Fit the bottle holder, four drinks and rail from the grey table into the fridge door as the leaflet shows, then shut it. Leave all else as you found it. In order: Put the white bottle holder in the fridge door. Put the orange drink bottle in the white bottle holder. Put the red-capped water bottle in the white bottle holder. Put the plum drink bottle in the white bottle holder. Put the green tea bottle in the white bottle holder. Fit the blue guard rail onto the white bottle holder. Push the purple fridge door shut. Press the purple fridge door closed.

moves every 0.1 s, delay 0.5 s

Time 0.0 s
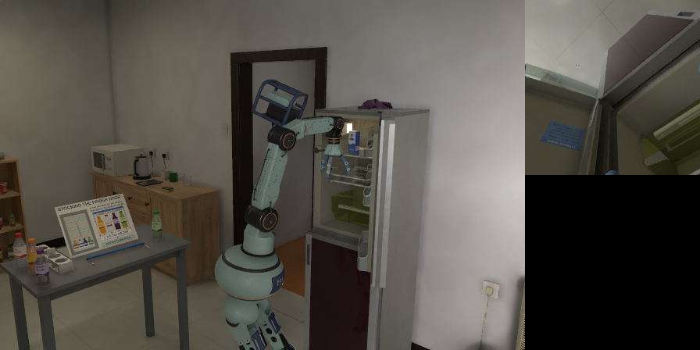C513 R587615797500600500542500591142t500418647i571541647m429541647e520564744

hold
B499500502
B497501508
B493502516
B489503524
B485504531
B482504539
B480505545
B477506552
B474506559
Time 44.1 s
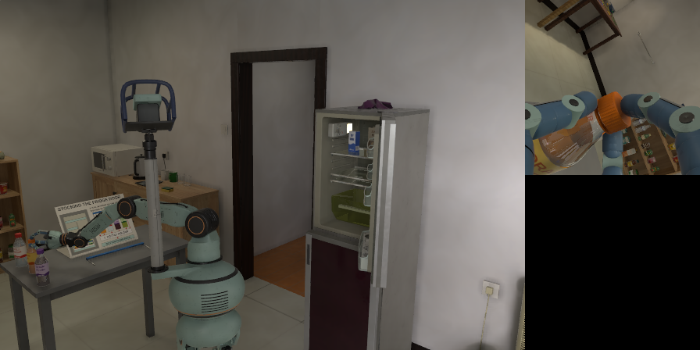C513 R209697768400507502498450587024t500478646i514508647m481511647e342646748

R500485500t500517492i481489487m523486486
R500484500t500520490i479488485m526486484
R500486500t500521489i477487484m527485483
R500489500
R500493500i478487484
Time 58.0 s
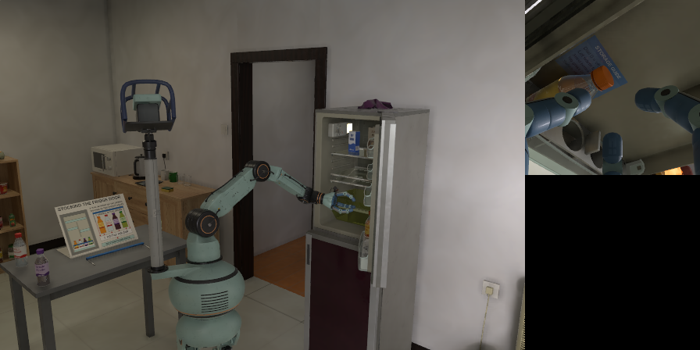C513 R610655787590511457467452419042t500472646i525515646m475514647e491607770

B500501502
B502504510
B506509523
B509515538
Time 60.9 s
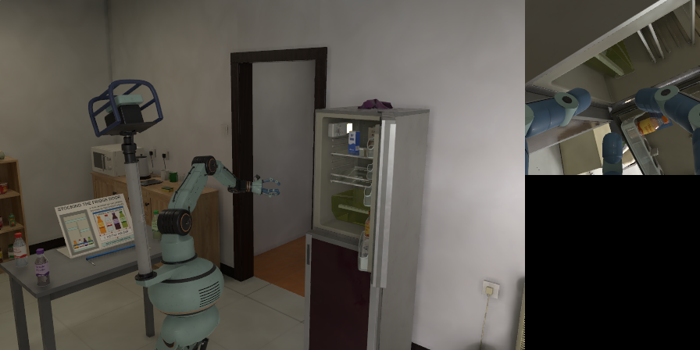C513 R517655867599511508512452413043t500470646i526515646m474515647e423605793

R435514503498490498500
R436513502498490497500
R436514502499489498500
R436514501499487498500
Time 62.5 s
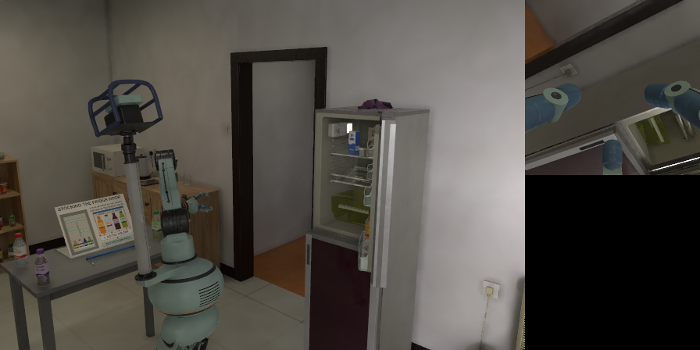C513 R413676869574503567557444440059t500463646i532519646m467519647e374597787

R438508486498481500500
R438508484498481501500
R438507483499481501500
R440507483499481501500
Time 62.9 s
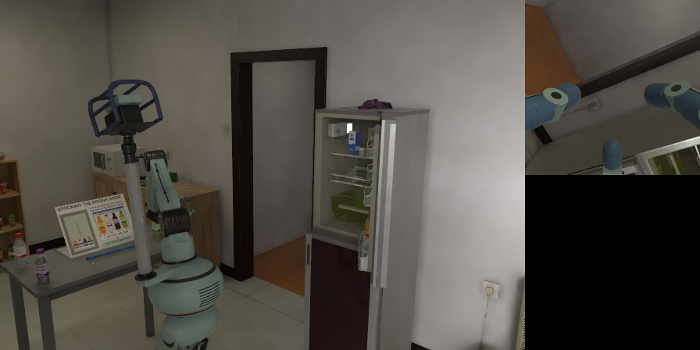C513 R385680864553504585571443458059t500463646i532519646m467519647e363597781

R438507482499480501500
R438506480499480501500
R439506479499481501500
R440506479499481501500
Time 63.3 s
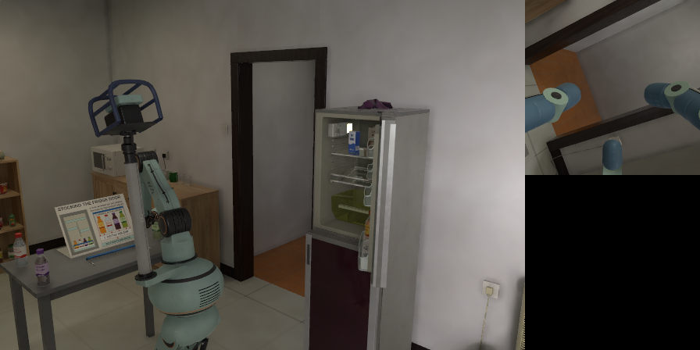C513 R356684857527507596580443481059t500463646i532519646m467519647e354597775

R440506478499481502500
R441505476498481502500
R442504475499481501500
R441503474499480501500
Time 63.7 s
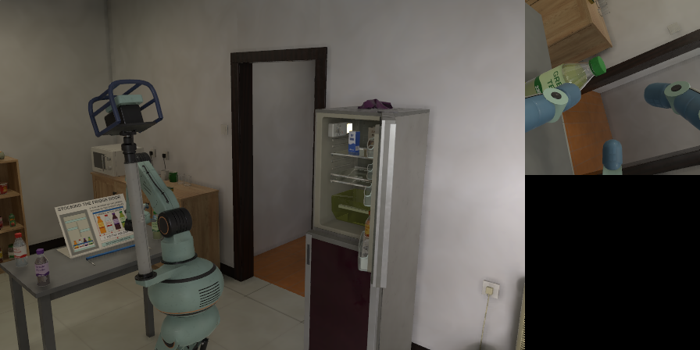C513 R332687850503508600583444502059t500463646i532519646m467519647e346598769

R442503473499480502500
R443503472499481502500
R443503471500481501500
R443501470500481501500
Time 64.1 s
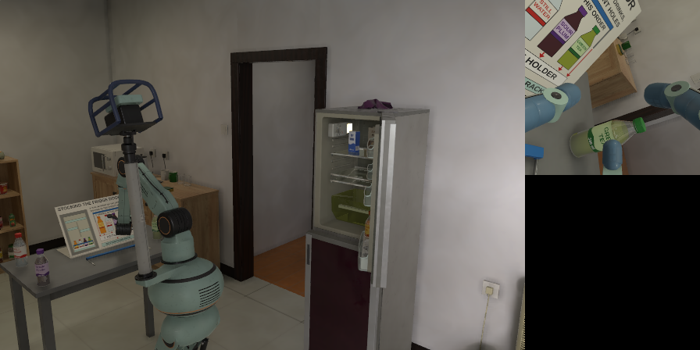C513 R302690838472510595579447529059t500463646i532519646m467519647e339600764

R443501469500481502500
R444502468499481502500
R444501468499481501500
R444500468500481501500
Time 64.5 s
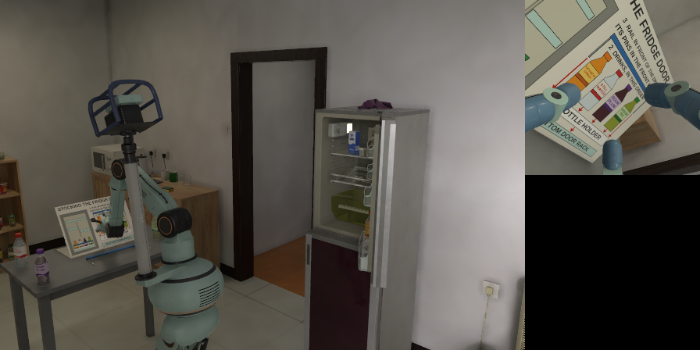C513 R275691825446510584569449551059t500463646i532519646m467519647e334602759

R444500468500481502500
R445501469500481501500
R447500471500482500500
R454500477501485500500
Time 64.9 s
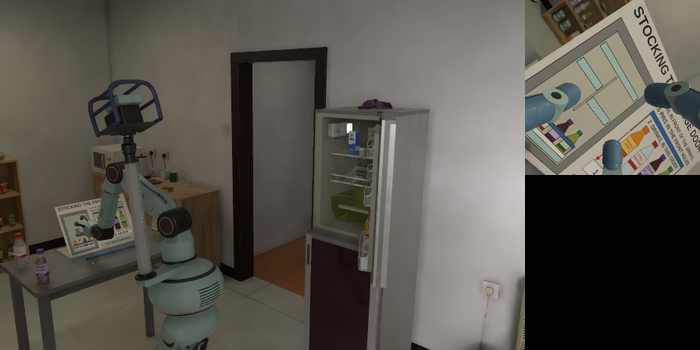C513 R251692810426508566554450568059t500463646i532519646m467519647e329606755

R461500481501487500500
R471500486501490500500
R481500492501493499500
R490500496
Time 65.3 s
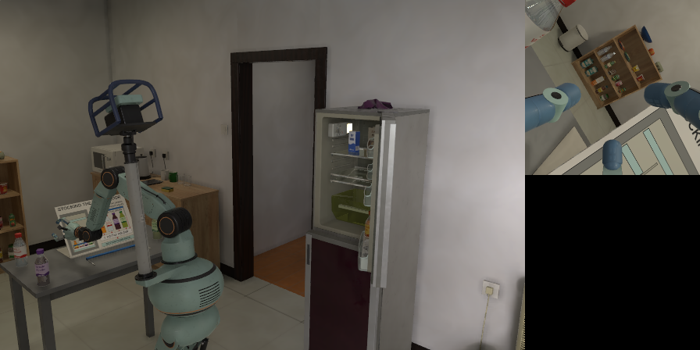C513 R226692794410507543535451580059t500463646i532519646m467519647e323612752

R497500500500498500500
hold
hold
hold
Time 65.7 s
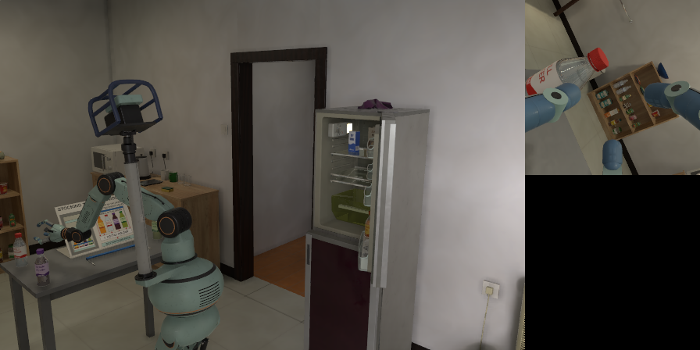C513 R209692784404507526520450585059t500463646i532519646m467519647e320619751

hold
hold
hold
hold
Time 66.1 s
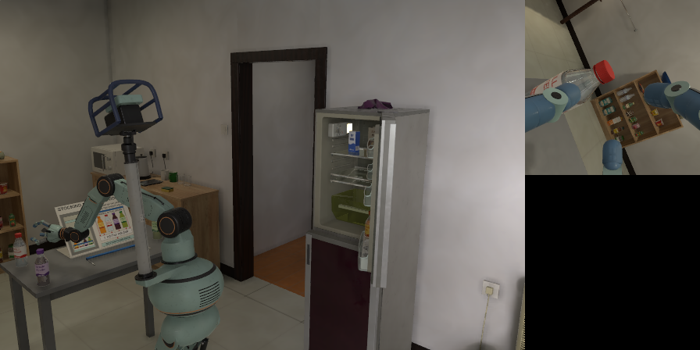C513 R206692783403507522516450585059t500463646i532519646m467519647e319620751

R492502502t500502499i497498499m504498499
R483505503t500509498i488493497m513493497
R474508504t500504500i495497499m505497499
R470508505t500511498i486492496m514492496
R471507506t500497502i505503502m495503502
R474505505m494503502
R475504505
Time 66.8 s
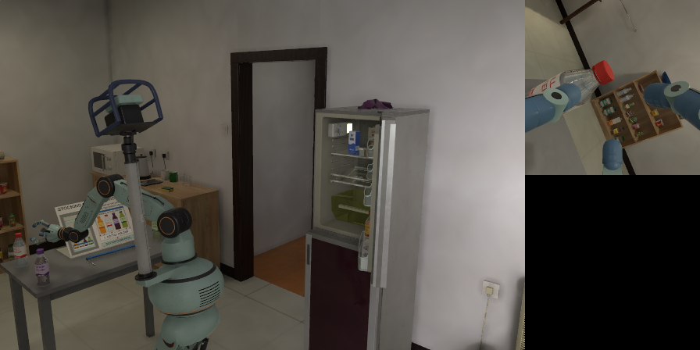C513 R205692783403507522516450585058t500463646i532519646m468518647e319621752

R475504505t500498500i504502501
R479503505
R485501504
R492500502
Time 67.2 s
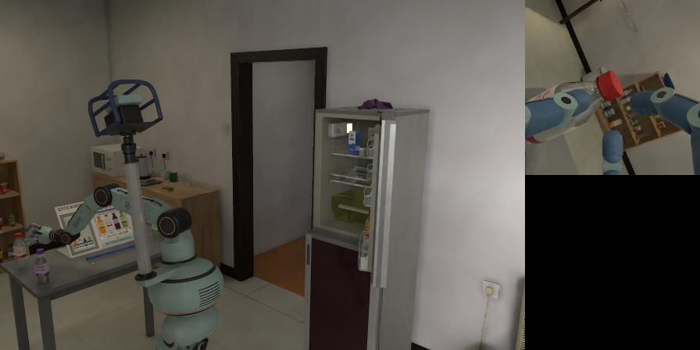C513 R191696786403507522516450585040t500470646i523514645m477513645e315632751

R497500500
hold
hold
R500500499t500505500i496498500m505497500
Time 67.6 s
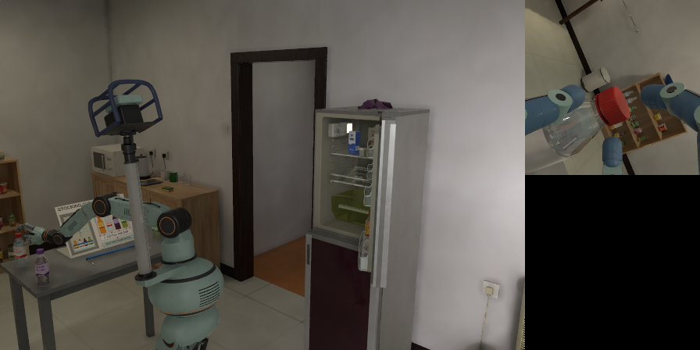C513 R182697788403507522516450585052t500466647i529517647m471517647e312645751

R499500498499501500500
R499500498t500505500i496497500
R500500499t500505500i496497500m505497500
Rt500505500i496497500m505497500
Rt500505500i495498500m505497500
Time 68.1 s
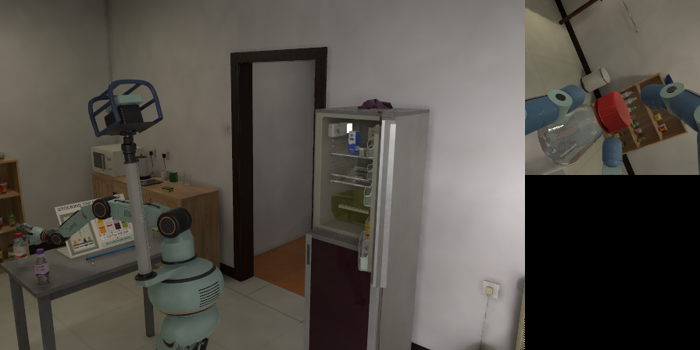C513 R180697788403507522516450585052t500466646i529517647m470517647e312648751

Rt500505500i495498500m505497500
Rt500505500i495498500m505497500
Rt500505500i496497500m505497499
Rt500499500i496497500m501500499
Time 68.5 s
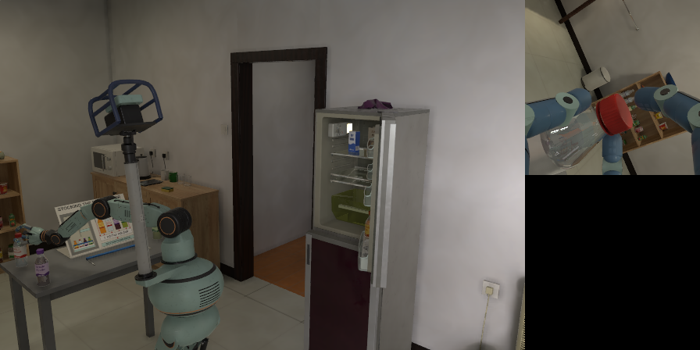C513 R180697787403507523517451585039t500473646i525514647m476513647e312647750

Rt500499500i496497500
Ri495497500
Ri495498500
Ri495497500
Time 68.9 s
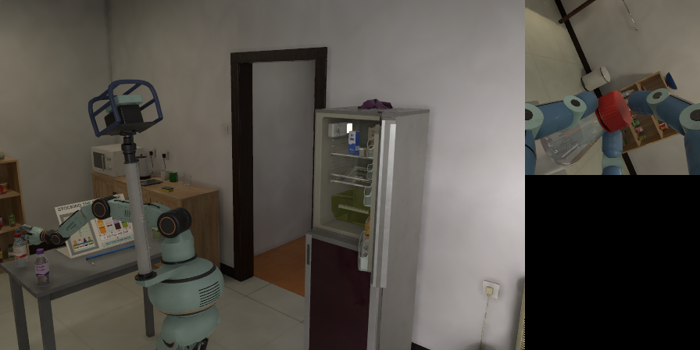C513 R180697787403507523517451585029t500478647i519511647m480511648e312647750

Rt500505498i495497497m506496498
R500500500t500511496i488493493m513492494
R500496500t500512495i486492491m515491493
R500491500t500513494i484491490m516490491
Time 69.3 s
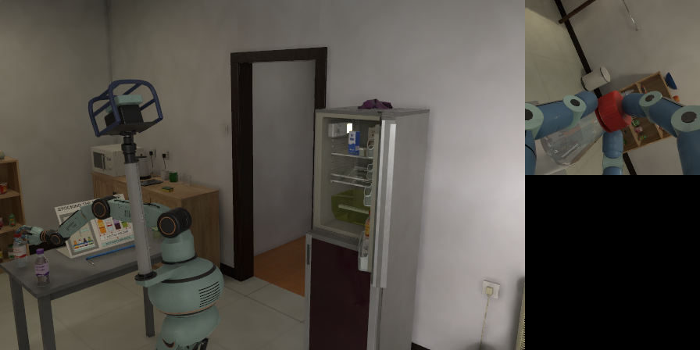C513 R180697787403507523517451585026t500477647i515509647m480512647e312647750

R500486500t500515493i482490489m519490490
R500484500t500517492i481489487m522490488
R500485500t500519491i479487486m525488486
R500489499t500520489i477486483m527487483
R500494499
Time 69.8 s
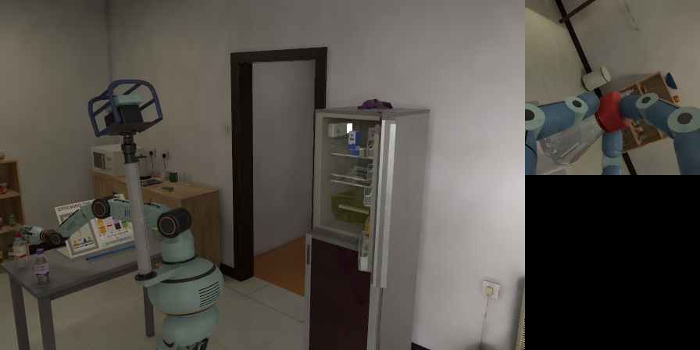C513 R180696787403508523516451585022t500479646i512507646m481510646e312647750

R500498500
Rt500520490
hold
R501498500
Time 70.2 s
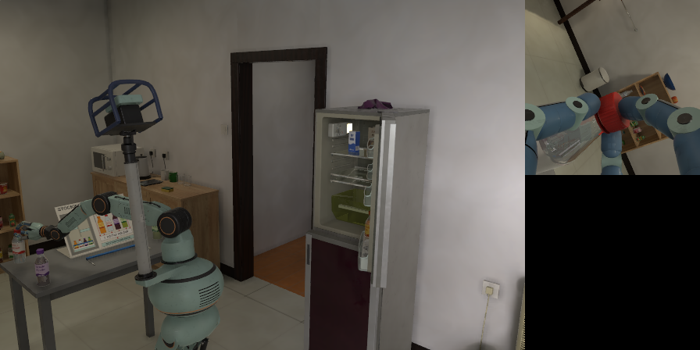C513 R180690787403507523516451585020t500480646i512507646m482510646e312642750

R502487501
R505473505500501500500
R514460511500502499500
R524454519500504497500
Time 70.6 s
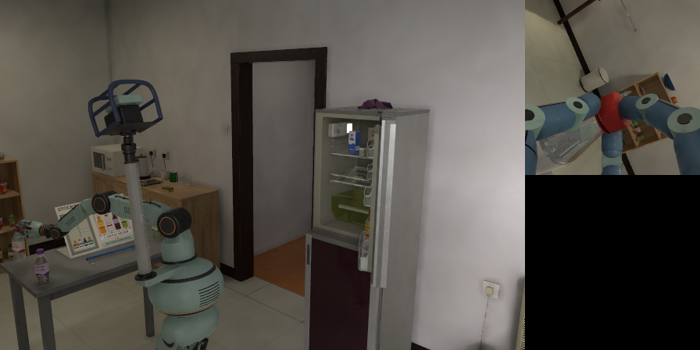C513 R180690787403507523516451585020t500480646i512507646m482510646e312641750

R535449526500506496500i478485484m527488483
R544445530499507496500
R552448532499508496500
R557451534499509497500
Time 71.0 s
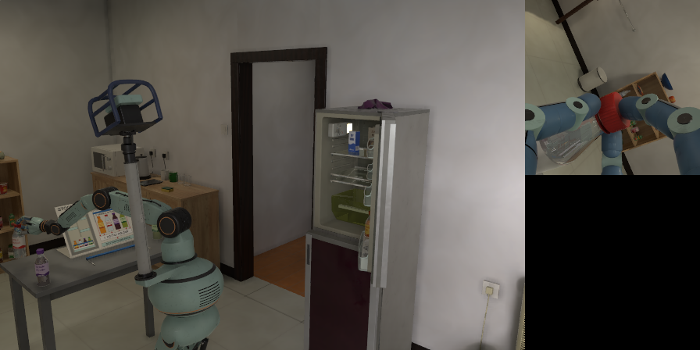C513 R182682789403508524517451585020t500480646i512507646m482510646e313636750

R561459535499510498500
R564463537500511499500
R567469537500512499500
R570472537500513500500
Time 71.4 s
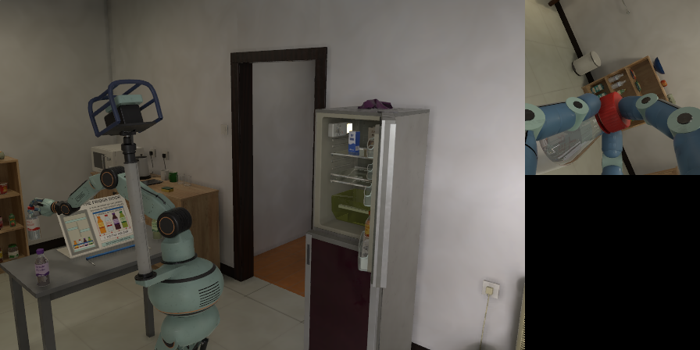C513 R198660801406513532522450584020t500480646i512507646m482510646e324611752

R571478534500513500500
R573482533501514500500
R574486531501514500500
R577488530501515500500
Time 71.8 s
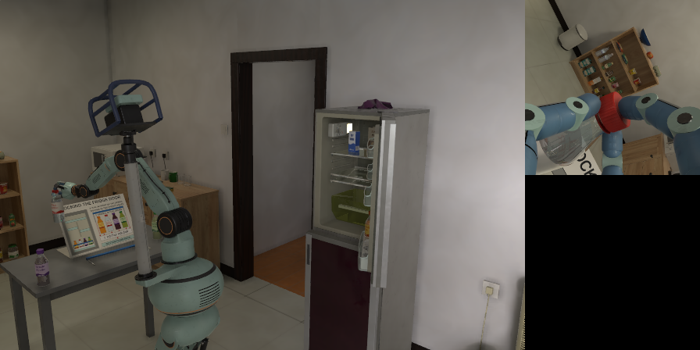C513 R225643817412515546533450580020t500480646i512507646m482510646e342590752

R578491526501515500500
R578493523501515501500i478486484m527489483
R579496522501516501500
R582498521501517500500
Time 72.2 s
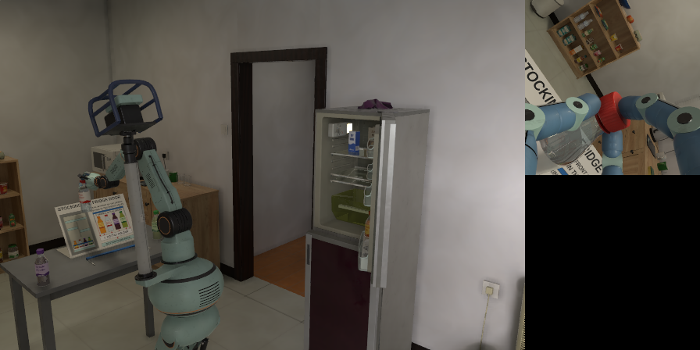C513 R256634833423515562548449572020t500480646i512507646m482510646e359577750

R581499518501517500500
R581501515501517500500
R580502512501517500500
R581502510501518500500
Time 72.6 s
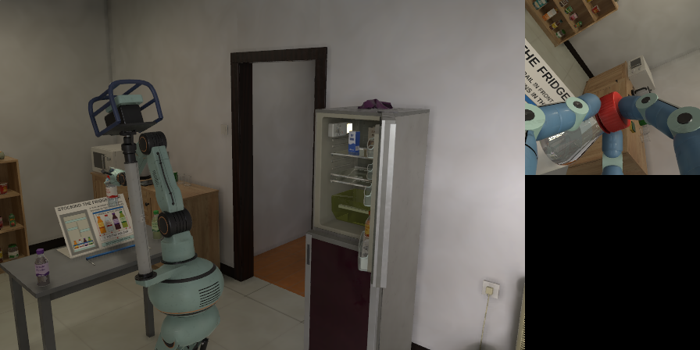C513 R290631844437513577562449560020t500480646i512507646m482510646e373569745

R582502508501519500500
R582502506501519500500
R581504503500519500500
R583504500500520500500
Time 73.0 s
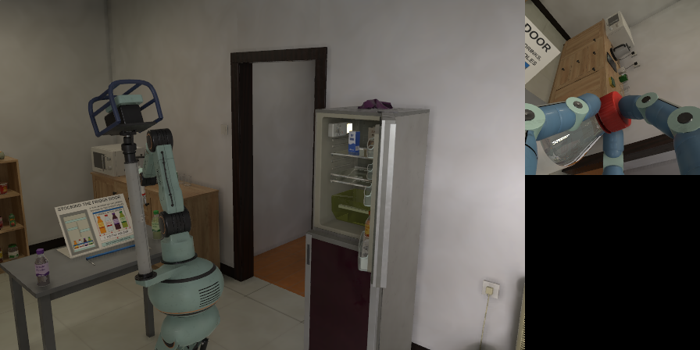C513 R325631852457512589574448543020t500480646i513507646m483511645e382565739

R584503497501521500500
R583503494501521500500
R581504491500521500500
R580504488500521500500
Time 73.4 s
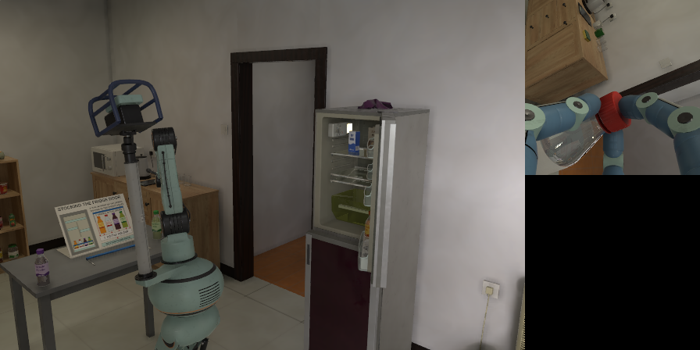C513 R361632856481511598583448522020t500480646i513507646m483511645e387564735

R580503484501521500500
R579504481501521500500i477487484m526488484
R580505477500522500500
R579505474500522500500
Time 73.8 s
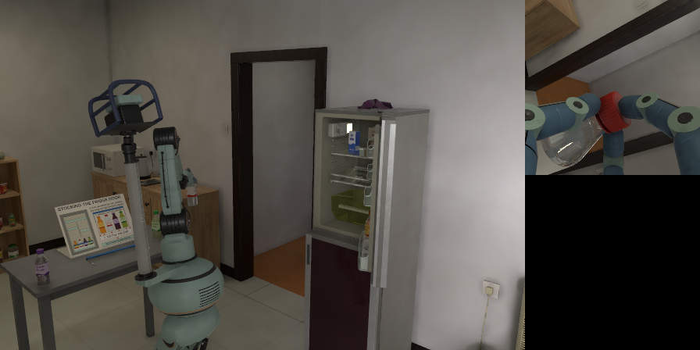C513 R398633855509510599585448497020t500480646i513507646m483511645e390563733

R576505472500521500500
R576505469500521500500
R576505466500521500500
R573505464500520500500
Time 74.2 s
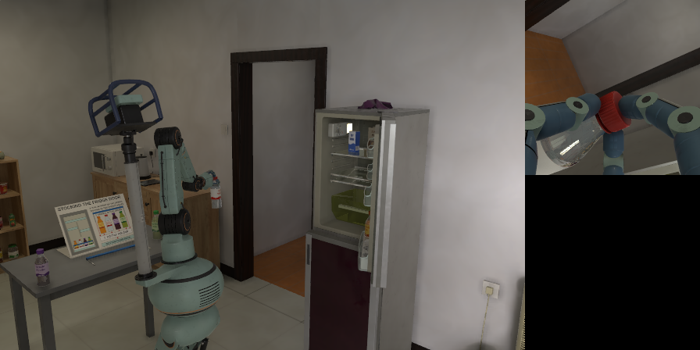C513 R433635848538510592581449472020t500480646i513507646m483511645e392563735

R572504461500520500500
R572504458500520500500
R571504456499519499500
R569503455499518499500
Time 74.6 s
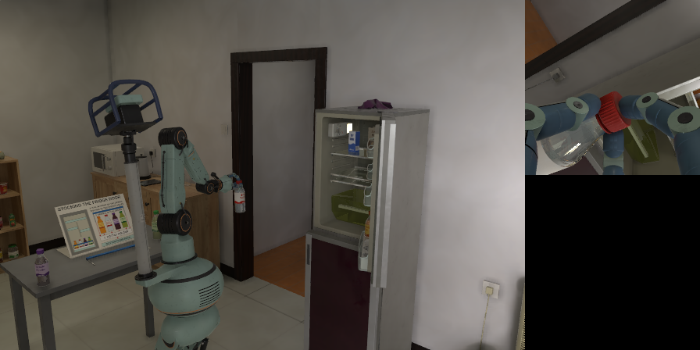C513 R467637835563510577570449450020t500480646i513507646m483511645e397564739

R568504453500518500500
R566504453500517500500
R566503452500516500500
R566503450500516500500
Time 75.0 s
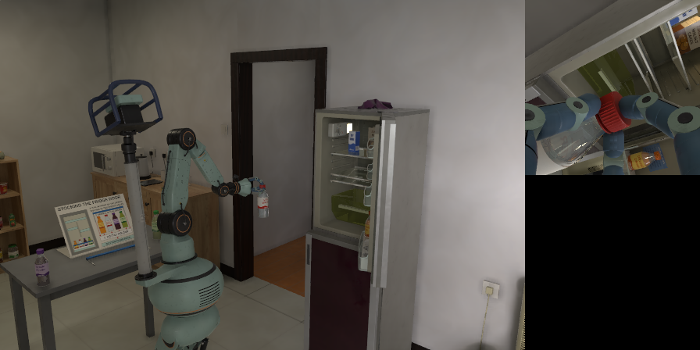C513 R499639818582511557553448433020t500480646i513507646m483511645e406565744

R567503450500515500500
R567503450500514500500
R567503450500513500500i477488485
R566502451501512499500
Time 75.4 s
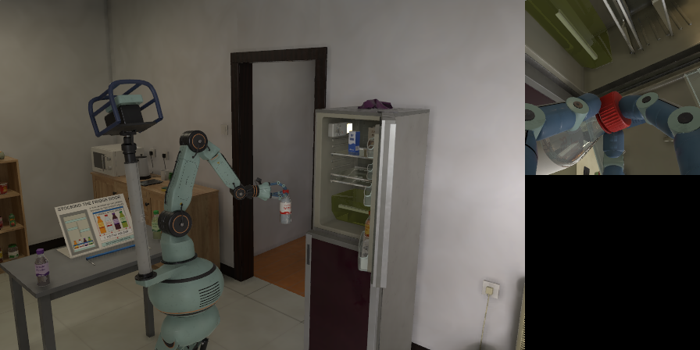C513 R525641800592511538538448423020t500480646i513507646m483511645e419568747

R567502454501510499500
R564504456500509500500
R556504462500507500500
R546502469500505499500
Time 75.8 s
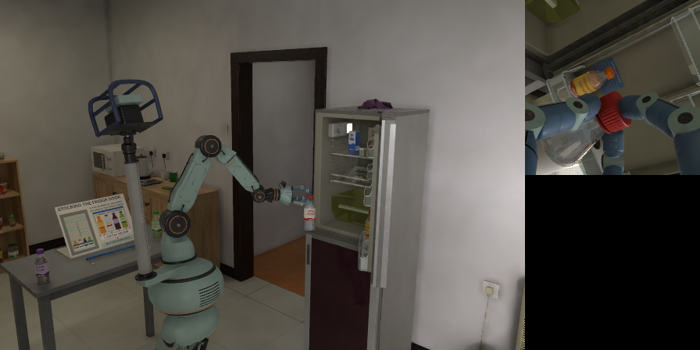C513 R558642776598511515519448417020t500480646i513507646m483511645e436573746

R534501477500504499500
R523501485
R512501493
R504500498
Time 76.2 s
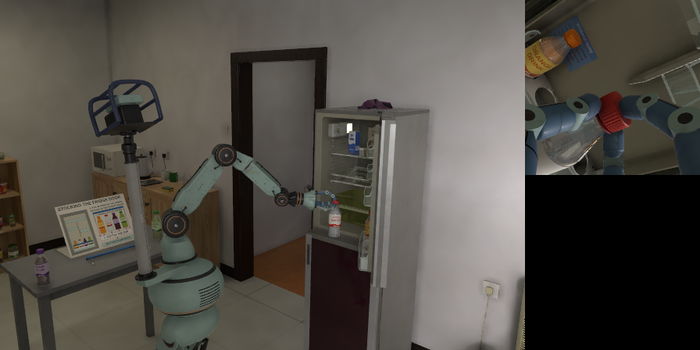C513 R586644757599511501507448415020t500481646i513507646m483511645e454583742

hold
R500499500
R501499499500501499500
R505501505
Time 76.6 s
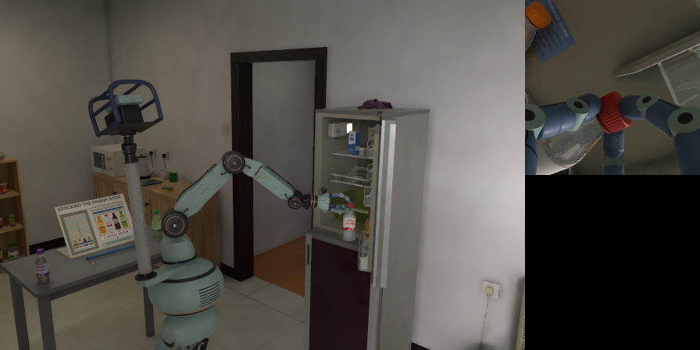C513 R600644748599510497503448414020t500481646i513507646m483511645e464590738

R511502513500500498500
R517503519500500496500
R520504520501500496500
R522504516501500497500
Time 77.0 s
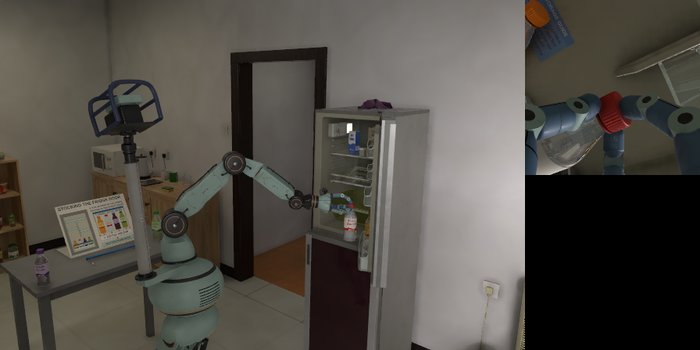C513 R600644748599510497503448414020t500481646i513507646m483511645e465591738

R523502510501500497500
R524501503
R524501498t501520489i476488484m525487484
R524500496500499499500
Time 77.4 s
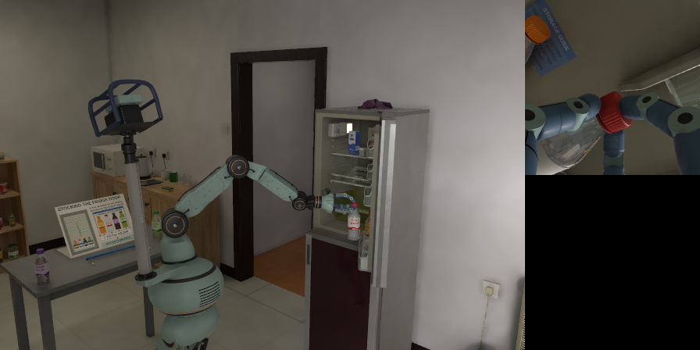C513 R606645754600506496500449414020t500481646i513507646m483511645e469596740

R521499495
R516503495500500501500
R511504496500500502500
R506502498
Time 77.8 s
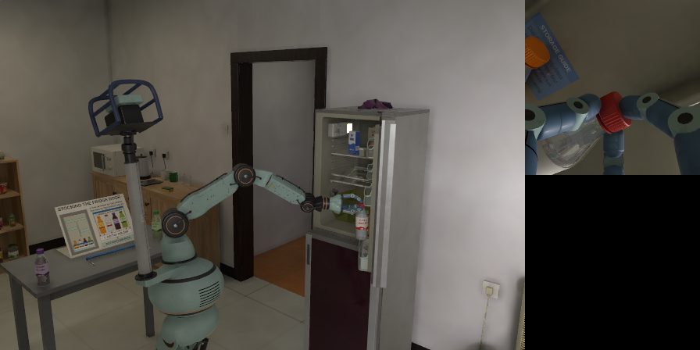C513 R615647758600504496498450413020t500481646i513507646m483511645e476606743

Rt501519490
hold
R499499500
hold
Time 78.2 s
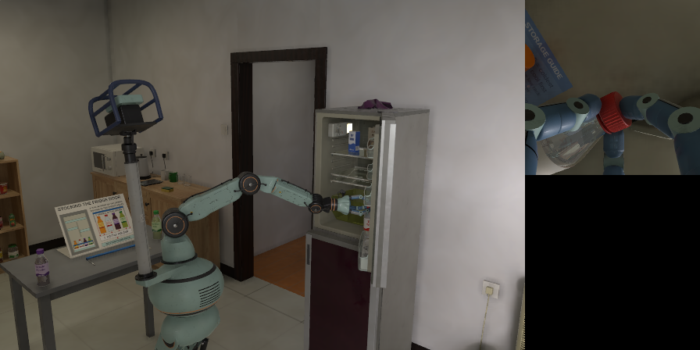C513 R625648756600505496499450413020t500481645i513508646m483511645e481615741

hold
hold
R499499499
hold
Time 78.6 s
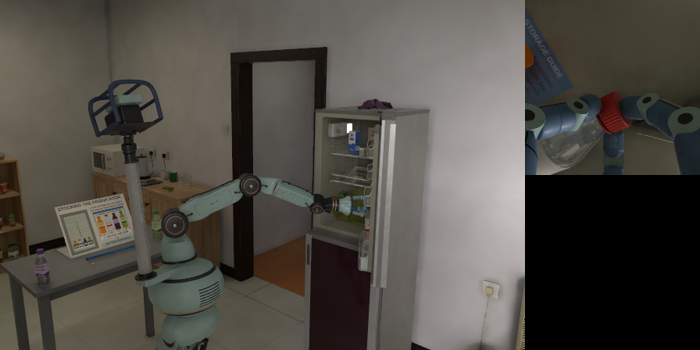C513 R626648755600505496499450413020t500481645i513508646m483511645e482617740

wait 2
R500501500501500500500
R501503500
R502504500502500500500t501519490i475487483
R502504500t501519490
R502503500t501519490
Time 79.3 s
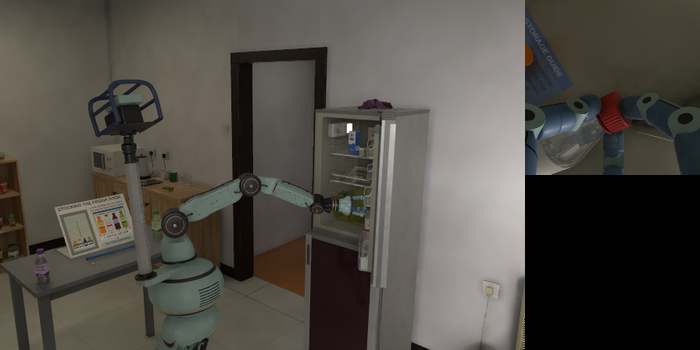C513 R626648755600505496499450413020t500481645i513508646m483511645e482617740

R501505499500500501500t501519490
R501505499t501519490
R501505499500500501500t501519490
R501504500500500501500t501519490
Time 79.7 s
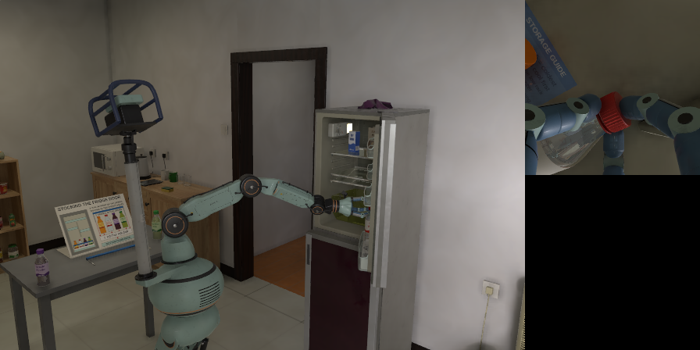C513 R626650755600506497500452412020t500481645i512508646m483511645e483618740

R501505500501500501500t501519490
R501504500t501519490
R501504500t501519490
R500504500t501519490
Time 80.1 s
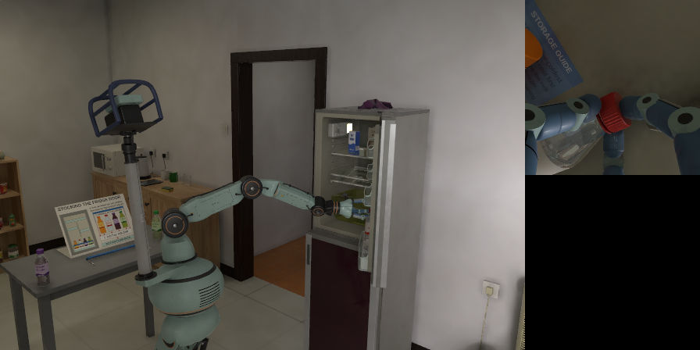C513 R627652755600507496500452412020t500481645i512508646m483511645e484620740

R499505500t501519490
R499505500t501519490
R500505500t501519490
R500505500t501519490
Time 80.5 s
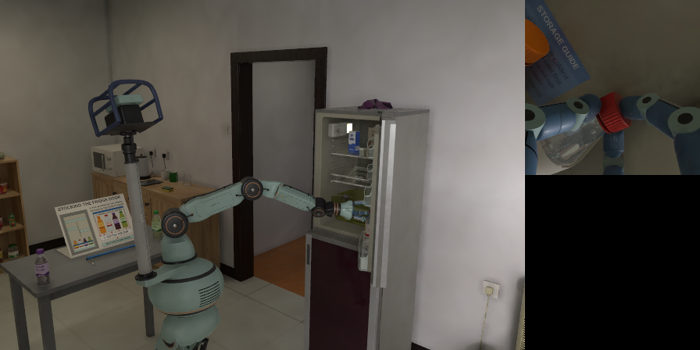C513 R628655755600508497501453412020t500481645i512508646m483511645e484621740

R500504500t501519490
R500504500t501519490
R499505500500500500500t501519490
R499505500t501519490
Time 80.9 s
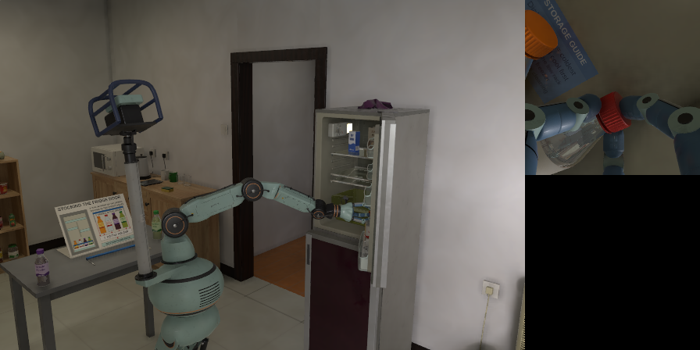C513 R628657755600508497501453412020t500481645i512508646m483511645e485623740

R500505500t501519490
R500505500t502519490
R500505500t502519490
R499505500t502519490
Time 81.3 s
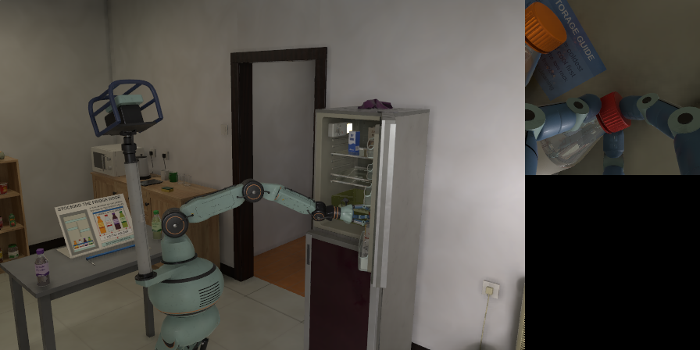C513 R628659755600508497501453412020t500481645i512508646m483511645e485624740

R500499500t502519490i476488485m525487485
Rt502519490i477488485
Rt502519490i474487482
Rt502519490
